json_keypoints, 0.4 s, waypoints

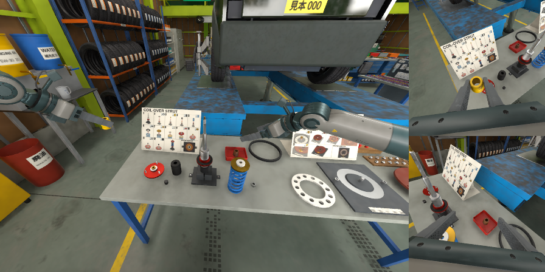R 679 -228 288, 58 46 -67, 63 -78 1, 122. L 629 407 378, 59 -34 -73, -49 -87 0, 37. Base. Head 0 36. Camera 142 1 665, 81 0 -59, 0 -100 0
{"right": {"points": [608.9, -283.7, 368.2, 634.2, -172.9, 287.3, 723.3, -284.0, 288.3]}, "left": {"points": [558.1, 447.8, 465.8, 615.1, 382.6, 378.0, 643.1, 432.2, 377.9]}, "base": [0.0, 0.0, 0.000], "head": [0.000, 0.627]}

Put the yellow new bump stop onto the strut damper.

{"right": {"points": [484.1, -304.1, 339.9, 496.7, -188.9, 262.1, 598.8, -288.2, 262.1]}, "left": {"points": [570.4, 342.8, 531.6, 619.2, 272.1, 444.0, 650.8, 312.2, 444.1]}, "base": [0.0, -0.1, 0.000]}
